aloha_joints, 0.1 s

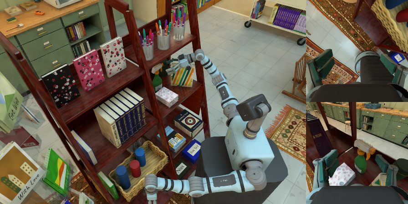R joints 50 88 84 89 -74 -5, 425 -562 1131, 91 -2 -41, -2 -100 -1, 100. L joints 68 0 46 0 -114 0, 552 211 790, 0 0 -100, 0 -100 0, 120. Torso joints 161. Camera 498 671 2076, 3 -69 -72, -100 1 -4
[1.190, 0.000, 0.808, 0.001, -1.998, 0.002, 1.00, 0.880, 1.544, 1.465, 1.556, -1.297, -0.084, 0.83, 0.161]

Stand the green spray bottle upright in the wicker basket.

[1.191, 0.000, 0.804, 0.000, -1.995, 0.002, 1.00, 0.882, 1.541, 1.470, 1.539, -1.297, -0.077, 0.83, 0.161]
